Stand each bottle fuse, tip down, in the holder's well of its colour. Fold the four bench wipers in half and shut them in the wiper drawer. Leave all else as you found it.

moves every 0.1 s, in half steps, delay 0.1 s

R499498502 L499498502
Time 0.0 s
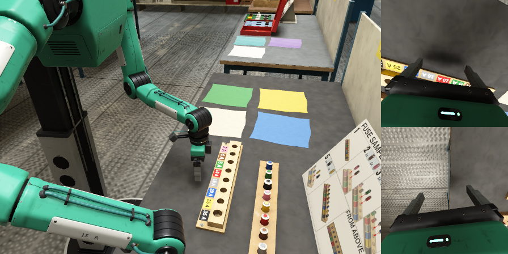C533 R484670337500600500512500599110e404566332 L502682460499600500511500599110e439625529

R501494507 L498488508
R506486514 L498474517
R512480524 L499458529
R516474531 L501444538
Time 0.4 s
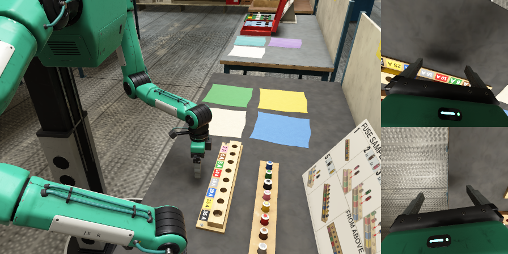C533 R485668339500600500512500599110e405566332 L502677462499600500511500599110e439625531

R519472537 L501436546
R521470538 L504434549
R524472541 L506442559
R526474542500500500494 L506454568500502500500
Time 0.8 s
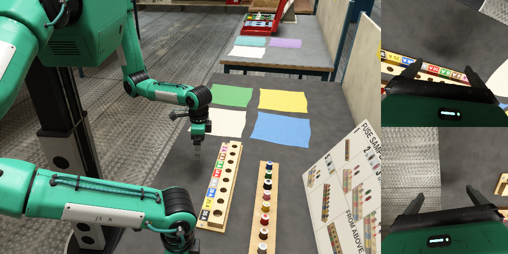C533 R490662347500600500512500599110e407567333 L503664473499600500511500599110e438626537

R525480544 L508468576
R526482545500502500494 L511476584500502500500
R525488547500504500500 L512480587500504500500
R525492547500504500494 L512482587
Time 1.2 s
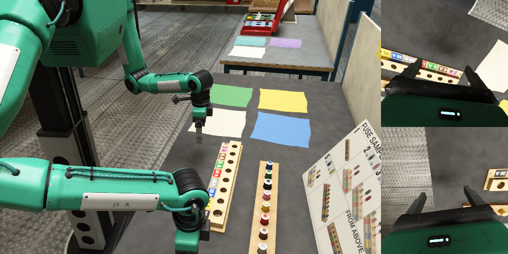C533 R496659356500600500513500599098e411572335 L505658490500600500513500599110e437627549

R526494549 L513482585502504501500
R527494548500502500494 L512482587
R527494548500504500500 L512482587500504500500
R527494548498504499494 L512482587
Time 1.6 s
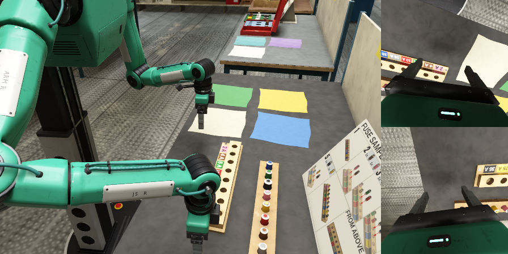C533 R502658366500600500516500599086e416579339 L508654508499600500516500599110e436626561

R527492548 L512482587500502500500
R525494547500504500494 L512482587500502500500e505488561
R527494548 L512482587500504500500
R527494548501504498494 L512482587
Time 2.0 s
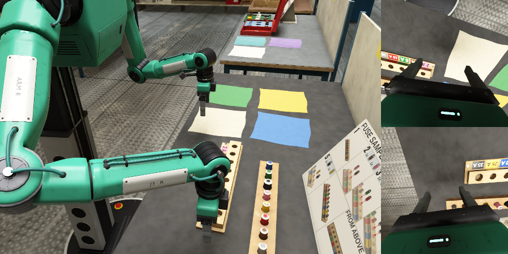C533 R508657376500600500518500598074e422586344 L510650526500600499518501598110e436624574

R527494548 L512482587503504499500
R525494547500502500494 L512482587
R525494547500504500500 L512482587500504500500e506470573
R526494549500504500495 L512482587e515450602
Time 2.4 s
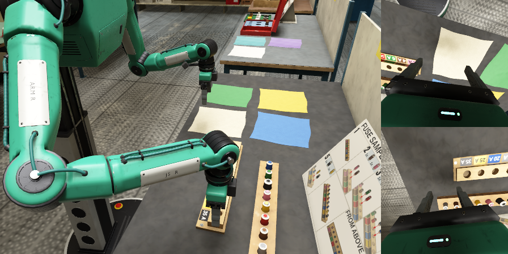C533 R514656386500600500520500598062e429591349 L513647545500600500521500598110e435619588

R526494549 L512482587500504500500e523432622
R527494548500502500494 L512482587e523420622
R525494547500504500500 L512482587500504500500e513424601
R528492546501504498494 L511482584e499442572
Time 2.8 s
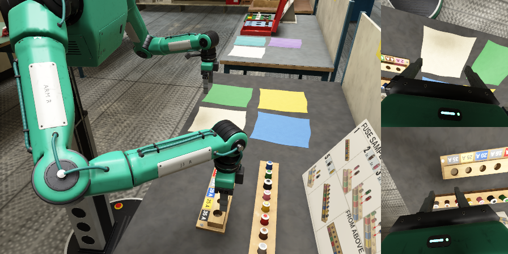C533 R520655396500600500523500597051e436595356 L516643564500600500523500597110e439604613

R526494545500504500500 L511482584500502500500e490456551
R526494545500504500495 L511480584500504500500e488462541
R525496544 L512482578
R521496538 L509484570500502500500
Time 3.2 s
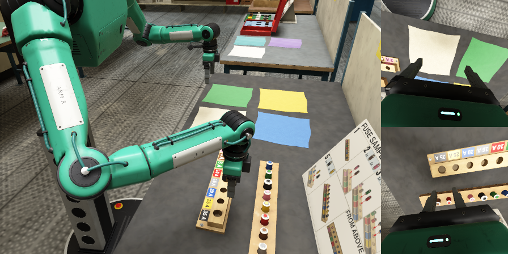C533 R526655406500600500525500597040e444599363 L519639581500600499525501597110e436595622

R518496531500502500500 L507488557
R511496522 L504490545501502498500
R507498513 L501492525
R501498503501500498497 L498494508
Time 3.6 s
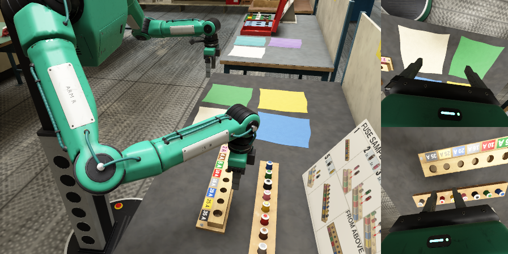C533 R529654411499600500526500597040e448600367 L520637591500600499526501596110e434590627

R497498501501500498497
L498498499
hold
hold
hold
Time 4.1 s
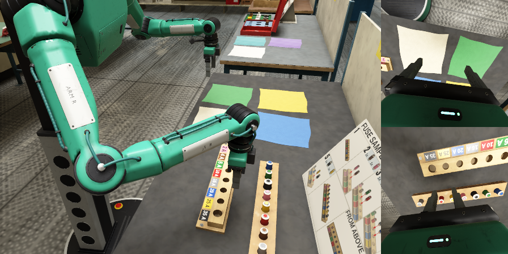C533 R529654412500600500526500597037e447600367 L520637591500600500526500596110e434590627

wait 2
R497498496 L495496497
hold
R496498498
hold
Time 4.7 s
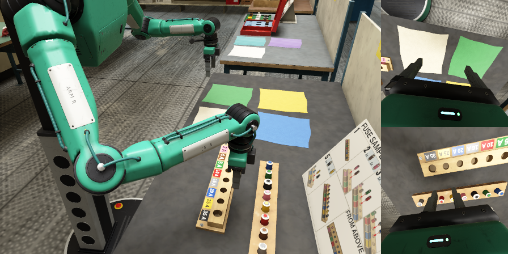C533 R529654411500600500526500597037e447600366 L520637591500600500526500596110e434590627

hold
R510504503
R523508507
R537512515
R545516518500502500500
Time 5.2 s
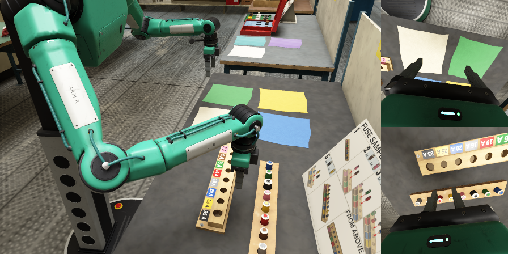C533 R534656413500600500526500597037e451601370 L520637591500600500526500596110e434590627

R552520522
R554522521
R557520520
R557520520
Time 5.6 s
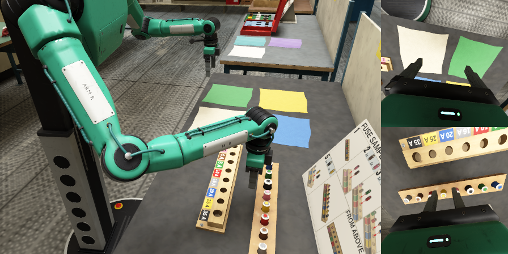C533 R546661418500600500527500596037e461601379 L520637591500600500526500596110e434590627

R553526520
R545530517
R532536512
R519538507
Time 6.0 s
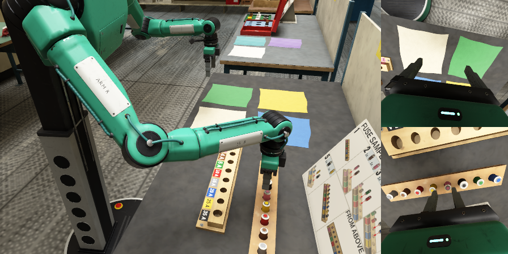C533 R556668422499600500527500596037e470600389 L520637591500600500526500596110e434590627

R510534503
R504524500
R501514498
R499504497
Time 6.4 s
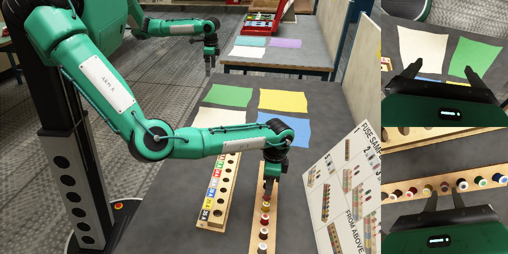C533 R558674423500600500527500596037e471600392 L520637591500600500526500596110e433590627

hold
hold
R498502499
R498510499
R498518499
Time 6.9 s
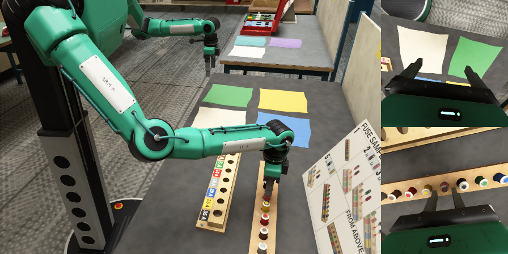C533 R558675423500600500527500596037e471600393 L520637591500600500526500596110e433590627

R498522499
R497522501
R496522498
R496516498
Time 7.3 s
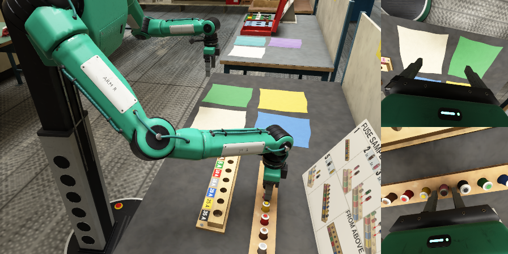C533 R558680423500600500527500596037e472601395 L520637591500600500526500596110e434590627

R498510499
R498504499
hold
hold
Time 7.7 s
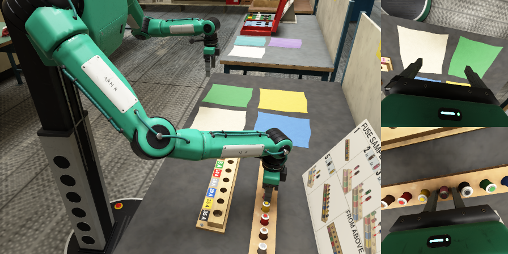C533 R558682423500600500527500596037e472601396 L520637591500600500526500596110e434590627

hold
R498498499500500500495
hold
R498498499500500500495
hold
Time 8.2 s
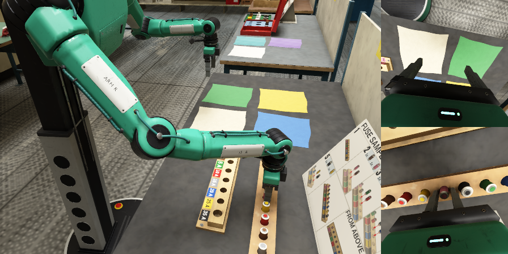C533 R558682423500600500527500596027e472601396 L520637591500600500526500596110e434590627

R498498499500500500495
hold
R498498499500500500495
hold
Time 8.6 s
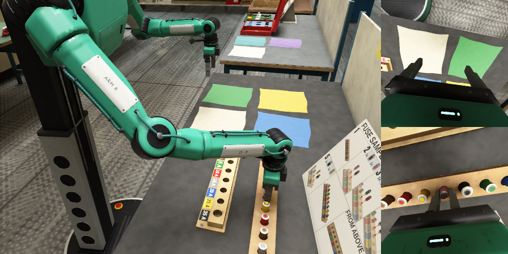C533 R558682423500600500527500596021e472601396 L520637591500600500526500596110e434590627

hold
hold
R496498498501500498495
hold
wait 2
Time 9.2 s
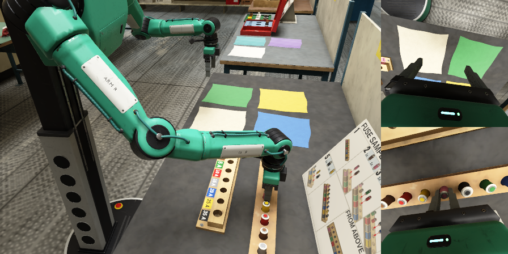C533 R558682423500600500527500596020e472601396 L520637591500600500526500596110e434590627

R498482499
R498464499e506490485
R498446499
R496438498499500502500
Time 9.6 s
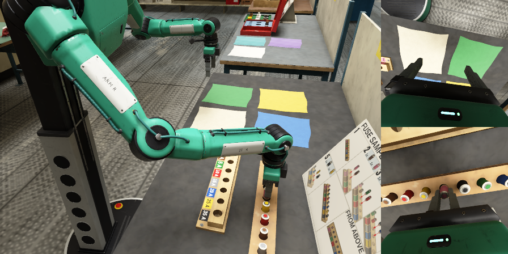C533 R558675423500600500527500596020e471600393 L520637591500600500526500596110e434590627

R495440511
R492448525
R486466545
R483482559
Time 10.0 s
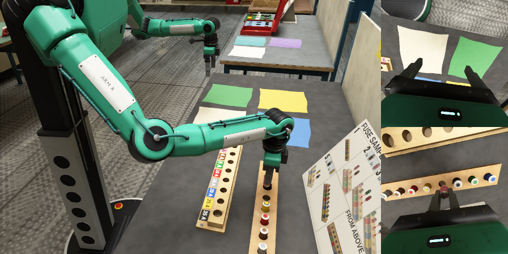C533 R557665428500600500527501596020e471600391 L520637591500600500526500596110e433590627

R481492569
R479496572
R479500577
R480498575
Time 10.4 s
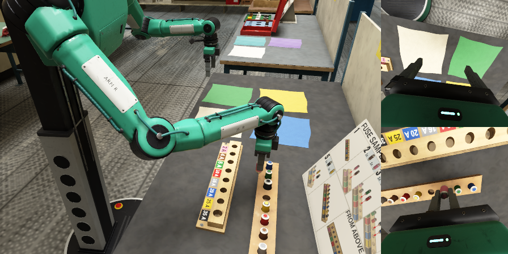C533 R553664444500600499527501596020e471602399 L520637591500600500526500596110e434590627

R480498575
R478498574e508506538
R478500574e509504540
R480498575e507504544
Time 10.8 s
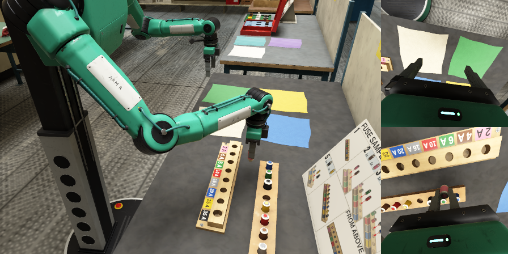C533 R548664460500600499527501596020e472604407 L520637591500600500526500596110e434590627

R479498577
R480498575
R480498575
R479498572
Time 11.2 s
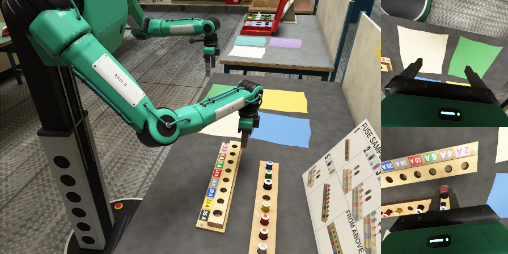C533 R544664477499600499527501596020e473605417 L520637591500600500526500596110e434590627

R479498572
R480500570
R484512553
R491526531
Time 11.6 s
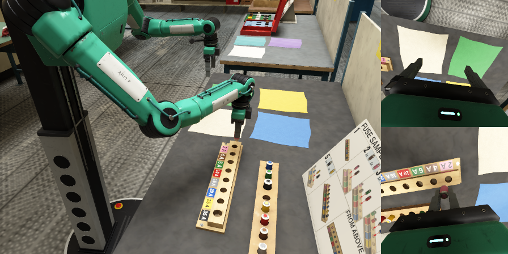C533 R540665491499600499527501596020e473606427 L520637591500600500526500596110e434590627

R495532511
R497528501
R497516496
hold
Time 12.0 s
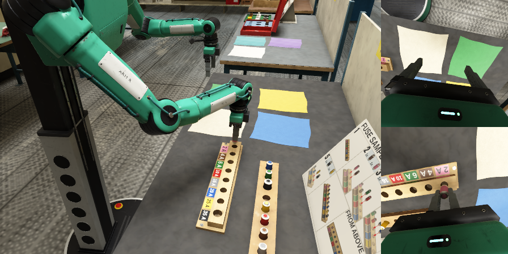C533 R540671493499600500527501596020e472606430 L520637591500600500526500596110e434590627

R498498499
hold
hold
R496500498
R496502498
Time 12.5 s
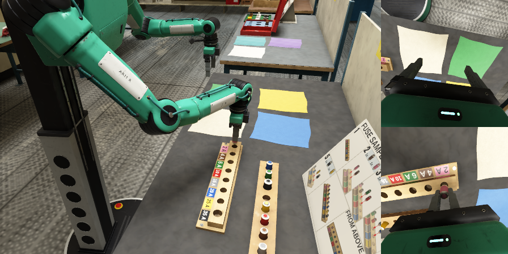C533 R540671493499600500527501596020e472606430 L520637591500600500526500596110e434590627

R496506498501500498500
R498508499
R498508499
R498508499
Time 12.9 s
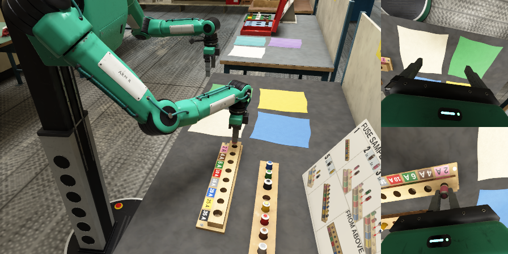C533 R540673493500600500527500596020e472607430 L520637591500600500526500596110e434590627

R496510498
R496510498
R498508499
R498508499
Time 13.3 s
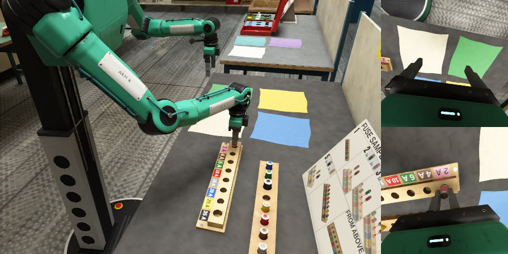C533 R540676493500600500527500596020e471607431 L520637591500600500526500596110e434590627

R498508499
R496510498
R498510499
R498508499
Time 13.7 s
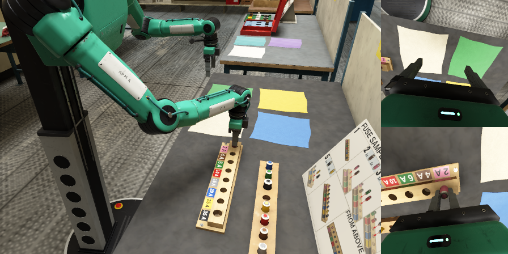C533 R540678493500600500527500596020e471607432 L520637591500600500526500596110e434590627

R499506497
R497506496
R496506498
R498504499
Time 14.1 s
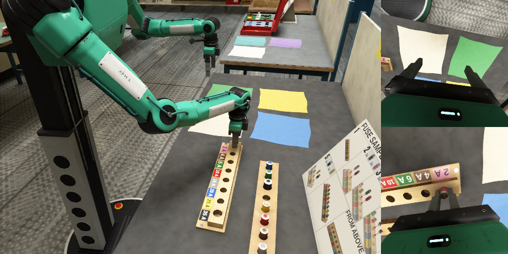C533 R540680493500600500527500596020e471607432 L520637591500600500526500596110e434590627

R498498499
hold
hold
hold
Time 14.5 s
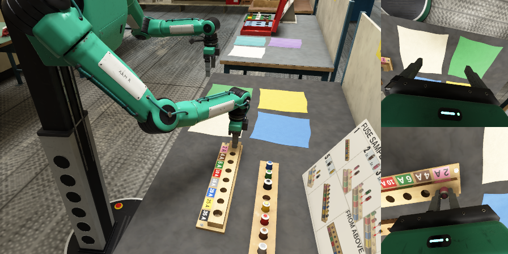C533 R540680493500600500527500596020e471607433 L520637591500600500526500596110e434590627

hold
hold
R496498498500500500517
hold
hold
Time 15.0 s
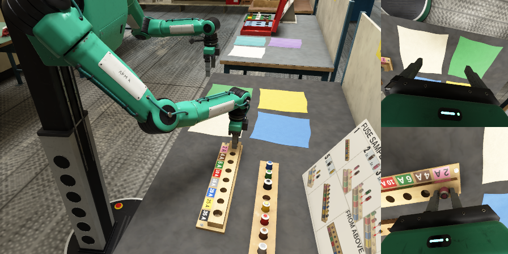C533 R540680493500600500527500596037e471607432 L520637591500600500526500596110e434590627

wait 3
R498482499
R499464497
R498450495
R498446490
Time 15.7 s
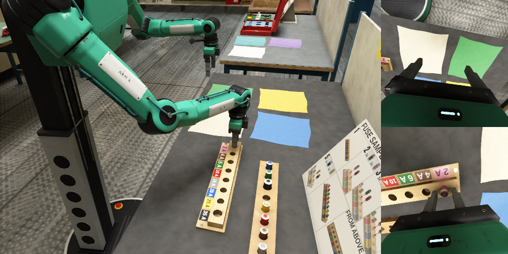C533 R540675493500600500527500596037e471607430 L520637591500600500526500596110e434590627

R500454473
R501468454
R501484437
R500494426
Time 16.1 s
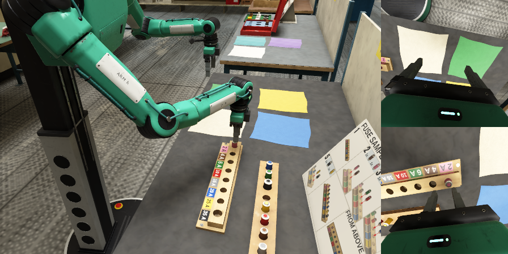C533 R540667486500600500527500596037e470608422 L520637591500600500526500596110e434590627

R502500422
R503500420e493498443
R502500422
R503498423
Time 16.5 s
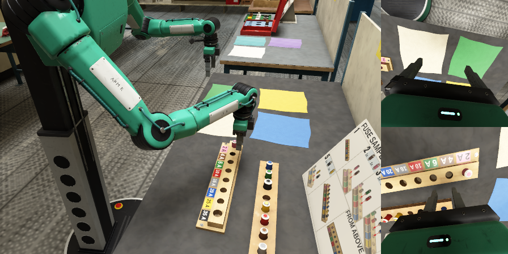C533 R541667470500600500527500596037e468608410 L520637591500600500526500596110e434590627

R502500422
R502500422
R502500422
R503498423
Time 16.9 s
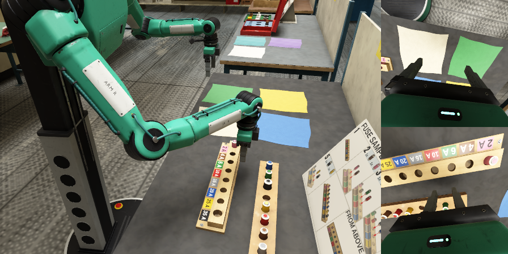C533 R542667454500600500527500596037e465608399 L520637591500600500526500596110e434590627

R503498423
R502498422
R503498420
R503500420e491484455
